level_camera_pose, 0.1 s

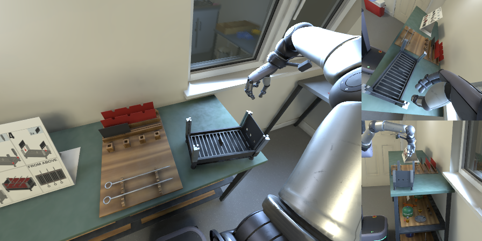R 287 337 431, 24 96 -14, -96 26 15, 13, tips 13 26 104, 20 52 105, 6 52 106, -8 34 55. Base. Head -18 48. Camera 622, 0 74 67, 100 0 0
R572584358524596486404526515013t500500500i500500500m500500500r500500500 B500500500 E500500

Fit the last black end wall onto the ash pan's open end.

R560581367539590480419543539014t500501500i500499500
